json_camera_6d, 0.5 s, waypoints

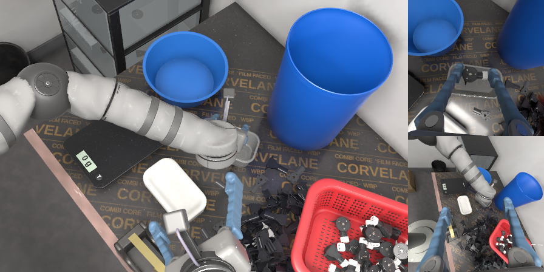R -12 108 710, -12 -40 91, 83 -54 -13, 124. L 63 -24 1174, 15 -16 97, 93 34 -9, 60. Camera 1145, 7 -44 -89
{"right": {"position": [-0.012, 0.108, 0.710], "rotation": [-0.548, -0.738, -0.394, 0.828, -0.544, -0.134], "gripper": 0.124}, "left": {"position": [0.063, -0.024, 1.174], "rotation": [0.321, -0.925, -0.205, 0.934, 0.345, -0.091], "gripper": 0.060}}

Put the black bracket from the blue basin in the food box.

{"right": {"position": [-0.013, 0.108, 0.710], "rotation": [-0.548, -0.737, -0.395, 0.828, -0.544, -0.134], "gripper": 0.124}, "left": {"position": [0.063, -0.011, 1.189], "rotation": [0.307, -0.931, -0.197, 0.941, 0.328, -0.085], "gripper": 0.045}}
